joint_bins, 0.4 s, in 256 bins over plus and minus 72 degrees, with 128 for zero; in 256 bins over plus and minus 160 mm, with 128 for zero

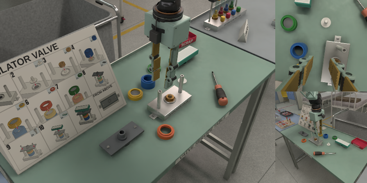R joints -26 53 73 0 52 117, 888 424 92, 1 0 -100, -100 1 -1, 48. Torso joints 157. Camera 379 1066 736, 53 -54 -66, -71 -70 0

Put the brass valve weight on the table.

125 124 139 128 121 131 69 128
